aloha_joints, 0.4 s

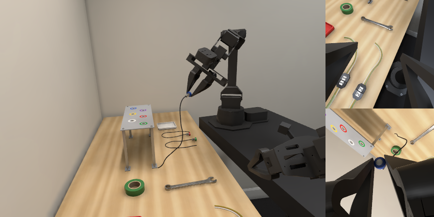R joints 59 -1 95 -36 78 17, 360 -203 280, 58 -16 -80, -56 63 -53, 16. L joints 42 -7 126 59 28 93, 316 131 190, 22 -74 -64, -98 -18 -13, 66. Camera 589 467 443, -18 -94 -29, -98 21 -5
[0.727, -0.127, 2.201, 1.031, 0.493, 1.619, 1.00, 1.025, -0.024, 1.656, -0.632, 1.361, 0.292, 0.25]

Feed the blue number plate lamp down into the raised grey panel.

[0.727, -0.127, 2.201, 1.031, 0.493, 1.619, 1.00, 1.006, -0.072, 1.566, -0.638, 1.430, -0.083, 0.18]
